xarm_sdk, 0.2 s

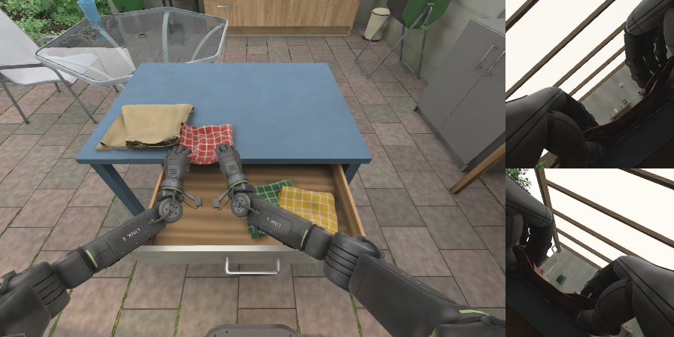R 627 109 816, 84 37 -40, 37 16 91, 15, tips 13 23 105, 18 50 105, 3 51 105, -10 50 102, -23 53 92. L 626 209 814, 91 -7 -41, -41 3 -91, 14, tips 13 -23 105, 17 -48 105, 3 -51 105, -10 -52 102, -23 -57 92. Base. Head 0 50. Camera 131 1 1338, 64 0 -77, 0 -100 0
right.set_servo_cartesian([627.5, 109.2, 816.2, 113.9, 0.0, 113.5])
right.set_gripper_position(154)
right.move_thumb(13.1, 23.3, 104.8)
right.move_index(18.0, 50.4, 105.5)
right.move_middle(3.4, 50.7, 105.4)
right.move_ring(-10.4, 49.7, 102.1)
right.move_little(-23.2, 52.7, 91.5)
left.set_servo_cartesian([626.1, 208.9, 814.2, -114.0, 0.1, -94.2])
left.set_gripper_position(148)
left.move_thumb(12.9, -22.7, 104.8)
left.move_index(17.3, -48.3, 105.4)
left.move_middle(3.2, -50.5, 105.3)
left.move_ring(-10.3, -52.2, 102.4)
left.move_little(-23.4, -56.6, 91.8)
base.move(0.0, 0.0, 0.0)
head.move(0.0, 49.9)

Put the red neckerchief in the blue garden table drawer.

right.set_servo_cartesian([626.4, 108.7, 813.0, 114.4, -0.2, 113.5])
right.set_gripper_position(49)
right.move_thumb(13.1, 29.3, 104.8)
right.move_index(18.0, 44.9, 105.5)
right.move_middle(3.4, 45.7, 105.4)
right.move_ring(-10.4, 44.7, 102.0)
right.move_little(-23.2, 47.6, 91.5)
left.set_servo_cartesian([625.5, 209.8, 810.7, -114.3, 0.3, -94.2])
left.set_gripper_position(44)
left.move_thumb(12.8, -28.7, 104.8)
left.move_index(17.3, -43.3, 105.4)
left.move_middle(3.2, -45.5, 105.3)
left.move_ring(-10.3, -46.2, 102.4)
left.move_little(-23.4, -51.6, 91.8)
head.move(-0.2, 49.9)
